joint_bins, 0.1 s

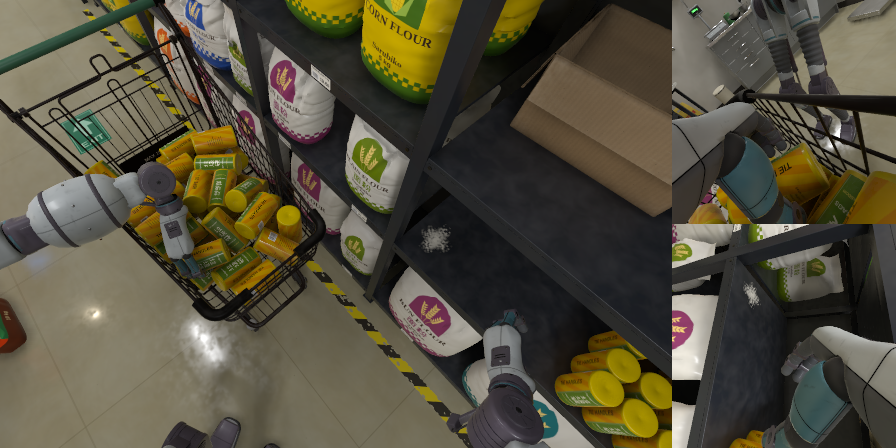R joints 88 84 -106 118 1 -46 40, 603 -543 914, 34 -63 -70, 88 47 1, 81, tips 22 7 153, 29 109 155, 6 108 154. L joints 39 47 -40 92 88 -92 -107, 504 291 742, 1 -4 -100, 67 74 -2, 83, tips 21 -6 154, 30 -109 155, 6 -110 155. Torso joints 527. Base. Camera 348 -226 1675, 42 19 -89, 44 -90 2

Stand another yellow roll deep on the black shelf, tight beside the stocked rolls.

128 128 128 128 128 128 128 173 128 128 128 128 128 128 128 128 128 128 128 128 127 128 128 127 178 128 128 128 128 128 128 128 128 128 128 128 128 128
